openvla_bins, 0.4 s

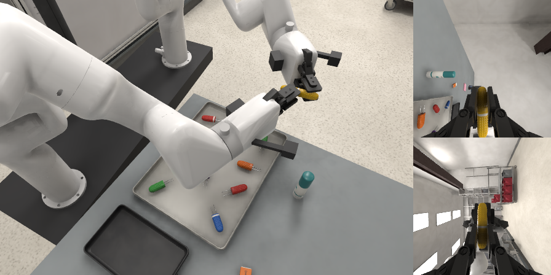R 167 -83 571, 80 -55 25, 8 50 86, 17. L 222 -108 584, 13 80 -59, -4 -59 -81, 17. Camera 1465, -3 -59 -81

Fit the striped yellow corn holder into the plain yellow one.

121 128 133 129 127 129 0 128 128 128 128 128 128 0
